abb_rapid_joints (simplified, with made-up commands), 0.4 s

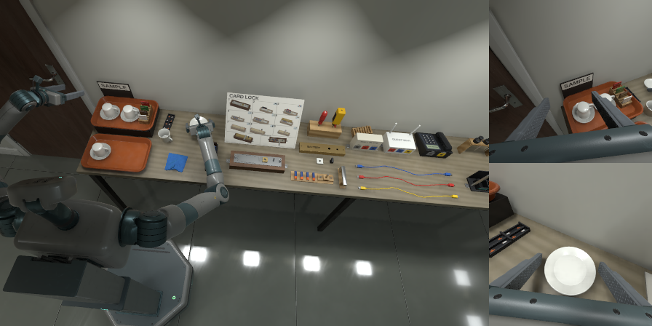R joints 39 29 -31 80 -140 52 2, 844 -261 21, 73 26 -63, 34 -94 0, 128. L joints 65 55 -42 114 55 -74 -146, 734 312 342, 80 -20 -57, -25 -97 0, 94. Torso joints 701. Base. Camera -195 -528 1427, 49 -2 -87, 7 -100 6
T_ROB_R: MoveAbsJ [39.1,28.8,-31.0,79.7,-140.2,51.7,1.7], v10, fine, tool0;
T_ROB_R: g_MoveTo 127.6;
T_ROB_L: MoveAbsJ [64.9,54.9,-42.4,114.3,55.0,-73.8,-145.8], v10, fine, tool0;
T_ROB_L: g_MoveTo 94.3;
Set_torso [701.0];
Set_base [0.0,0.0,0.0];

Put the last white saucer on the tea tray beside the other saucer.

T_ROB_R: MoveAbsJ [39.1,28.7,-30.9,79.8,-140.7,51.9,2.2], v10, fine, tool0;
T_ROB_R: g_MoveTo 91.0;
